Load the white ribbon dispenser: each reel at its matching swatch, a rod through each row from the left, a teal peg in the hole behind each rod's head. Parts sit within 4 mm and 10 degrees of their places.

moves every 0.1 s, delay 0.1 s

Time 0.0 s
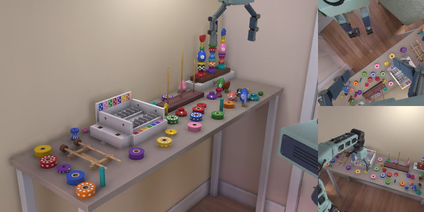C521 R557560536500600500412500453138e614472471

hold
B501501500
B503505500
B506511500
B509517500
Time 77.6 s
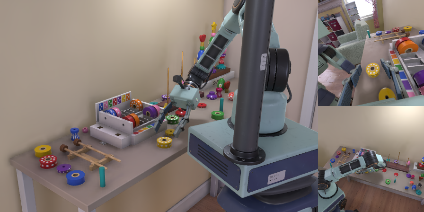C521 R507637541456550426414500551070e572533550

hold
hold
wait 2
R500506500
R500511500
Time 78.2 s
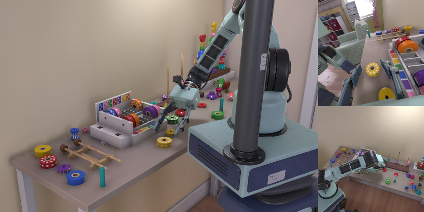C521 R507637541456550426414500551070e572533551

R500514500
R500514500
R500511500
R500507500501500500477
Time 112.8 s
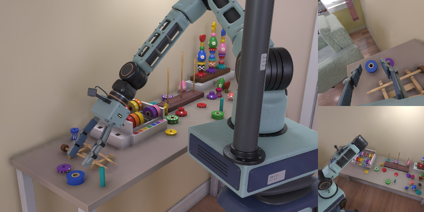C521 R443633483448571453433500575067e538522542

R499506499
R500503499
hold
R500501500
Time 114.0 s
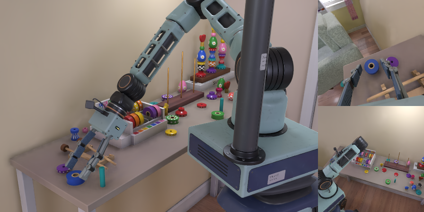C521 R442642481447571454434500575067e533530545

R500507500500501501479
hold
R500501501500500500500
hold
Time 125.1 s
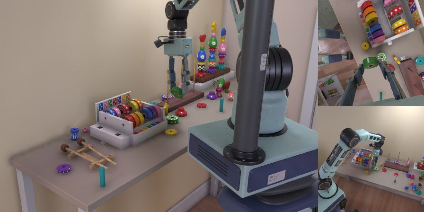C521 R516610579501598481432515572052e552496526

R471490487489498515500
R471491486489498515500
R470494486490499515500
R470496486490499515500e512514514
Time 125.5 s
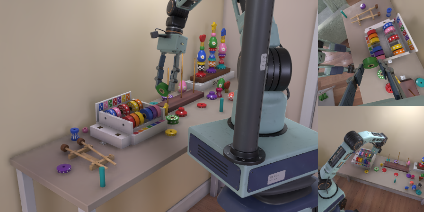C521 R504606572481592465427511567052e556499530

R469500485490498515500e512518517
R470507487490499516500
R475517488491499515500
R481525491493499513500
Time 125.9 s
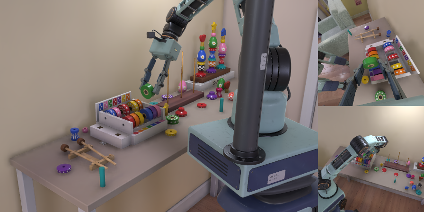C521 R490608566463579451424504564052e560507537

R489533495495500509500
R495535498
R499526499
R500515499501500500500
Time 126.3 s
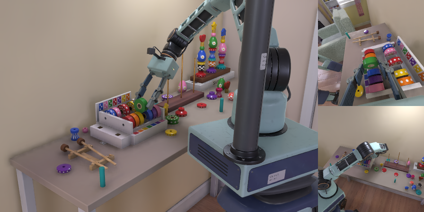C521 R486622564455571445423500564052e562521546

R501508500
R500504500
R500501500
hold
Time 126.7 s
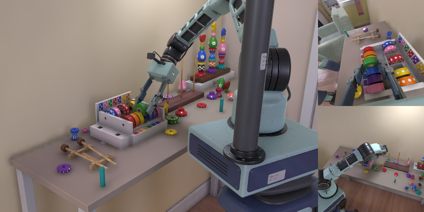C521 R486624564455571446423500564052e562522546

hold
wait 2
R501504501
R501508501501500499500
R501512501
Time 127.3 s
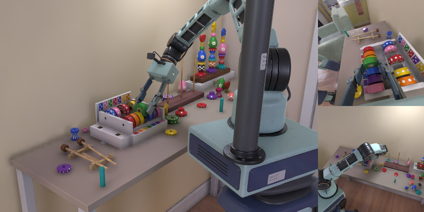C521 R487626564455571446423500564052e561523547

R500514500
R500512500
R500508500500501500510
R500503500500500500506
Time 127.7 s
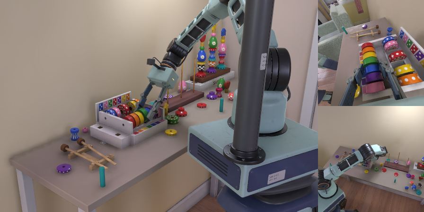C521 R487631564456572447423500564052e561525548

R500501500500500500500
R500500500
R500498500
R500493500
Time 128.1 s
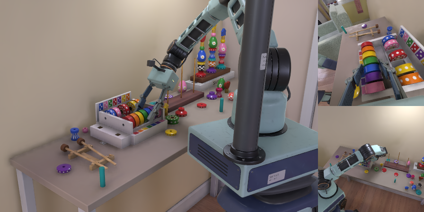C521 R487631564455572447423500564058e561526548

R500487500
R501480501
R504477503500501500500
R515480512499503501500
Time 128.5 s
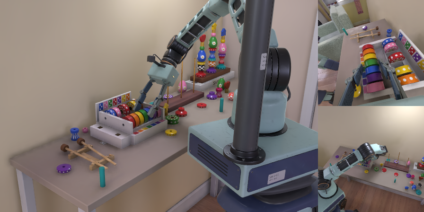C521 R487626564455572447423500564058e561522546

R526487520498506502500e522500499
R533493528498508503500e527507502
R536497530498509503505
R537502529497509503500
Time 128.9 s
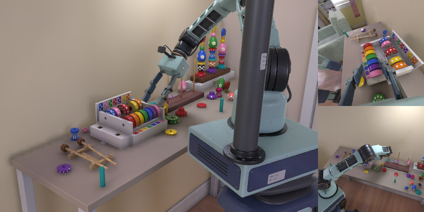C521 R496619572449570450429499570058e569521546

R535508528497509503500
R530516525498508503500
R526524521498508503500
R518530514497507503500
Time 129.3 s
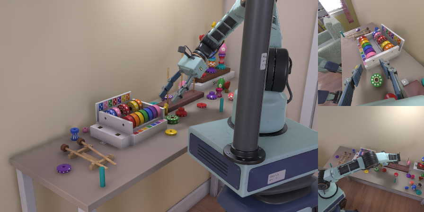C521 R511623585440566454439499579063e578529548

R510531508498506502500
R504523504499504501500
R502513501
R500507500
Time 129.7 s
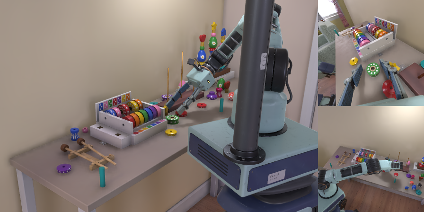C521 R517635590434561457446500584063e582541551

hold
R500501500
hold
R500500500500501500500
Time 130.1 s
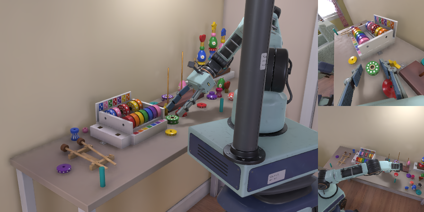C521 R517637590434562458446500584063e582541551

hold
hold
R500505500
R500511500
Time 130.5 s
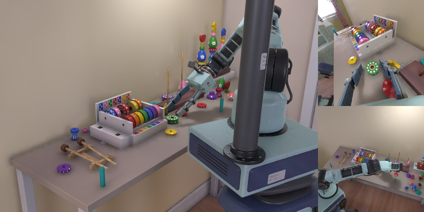C521 R517637590433562458447500585063e583541551

R499514500
R499514500
R500511500
R501507500500501500483
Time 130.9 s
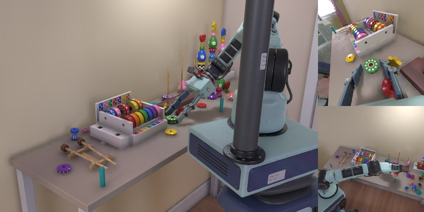C521 R517643589433562458447500585063e582545552

R501504500
R500502500
hold
hold
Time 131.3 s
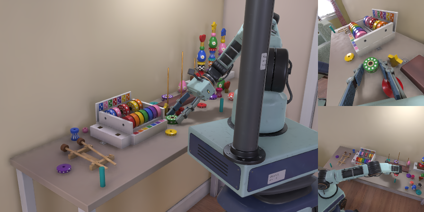C521 R517644589433562458448500585052e582546552

hold
hold
R500493500501499500500
R500484500502499499500
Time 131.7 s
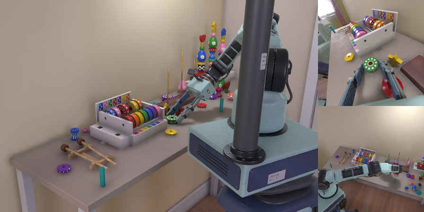C521 R517644589433562458447500585052e582546552

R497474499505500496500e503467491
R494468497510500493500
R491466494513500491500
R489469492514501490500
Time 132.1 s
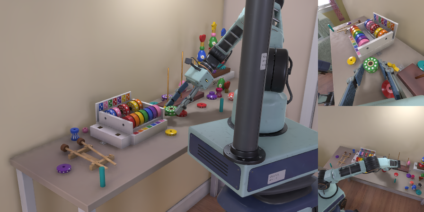C521 R514630588439573468447493585052e582525546

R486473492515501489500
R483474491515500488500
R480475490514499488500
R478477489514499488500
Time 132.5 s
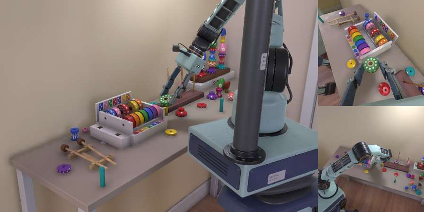C521 R507619584453587487445482582051e572502532

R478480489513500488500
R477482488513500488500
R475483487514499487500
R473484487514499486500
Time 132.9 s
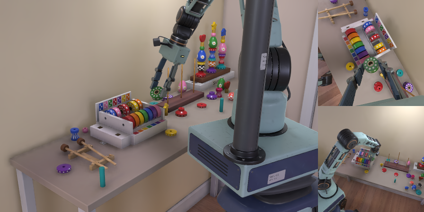C521 R499611579467594504442476578051e560491521

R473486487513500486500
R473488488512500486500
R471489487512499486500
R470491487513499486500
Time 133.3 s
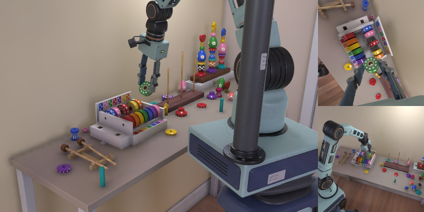C521 R485605572489596525435474571051e538483502

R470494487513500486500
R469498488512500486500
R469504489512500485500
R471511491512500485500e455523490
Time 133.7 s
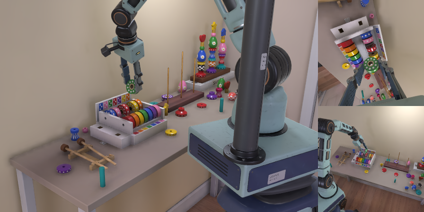C521 R474604567507591541430475567051e525485495

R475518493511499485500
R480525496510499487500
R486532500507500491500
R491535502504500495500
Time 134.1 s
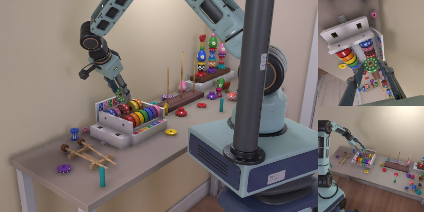C521 R464613565525580555425480563051e505497491

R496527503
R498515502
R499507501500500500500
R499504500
